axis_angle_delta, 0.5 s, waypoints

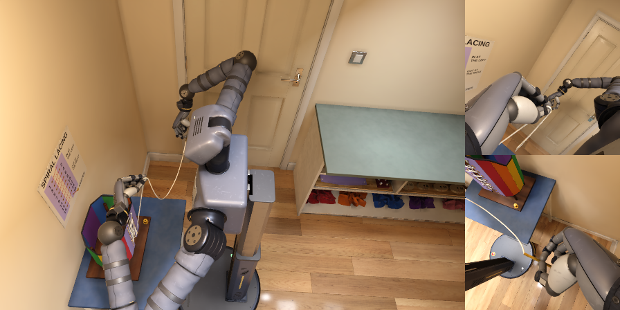R 205 -407 351, -51 47 -72, 84 10 -53, 0, tips 18 38 106, 19 51 108, 7 44 64, -10 42 57, -22 41 52. L 305 3 600, -63 -73 -28, -71 68 -19, 0, tips 15 -44 124, 22 -50 126, 4 -46 125, -12 -47 122, -27 -48 109. Base. Camera 46 649 1600, -4 -61 -79, -100 -3 7

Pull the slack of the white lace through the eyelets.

right position: -0.2 -0.2 0.0; rotation: 0.57 -0.46 -0.68 0.4; thumb: 0.0 0.3 -0.2; index: 0.0 -0.5 -0.4; middle: 0.0 0.0 0.0; ring: 0.0 0.0 0.1; little: 0.0 0.0 0.0
left position: -0.2 0.0 -0.1; rotation: -0.71 0.69 -0.16 0.5; thumb: 0.1 -1.1 -0.4; index: -0.1 0.8 -0.3; middle: 0.0 0.2 -0.1; ring: 0.0 0.0 0.0; little: 0.0 -0.1 0.0
base: 0.0 0.0 0.0
